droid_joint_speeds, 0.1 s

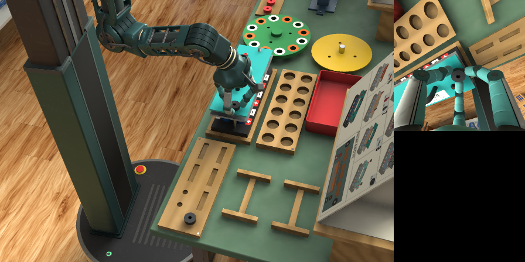R joints 18 -11 121 26 -80 140, 362 -43 122, 0 0 -100, -91 -41 0, 28, tips 0 -24 152, 19 11 151, -19 11 151. Torso joints 803. Base. Camera 563 -1014 1114, -21 64 -74, 97 22 -8

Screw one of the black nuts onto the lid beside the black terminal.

[0.21, 0.40, -0.38, 0.73, -1.28, -1.74, 0.81, 0.000, 0.000, 0.000, 0.000, 0.000, 0.000, 0.000, 0.000, 0.000, 0.000, 0.000, 0.000, 0.00]
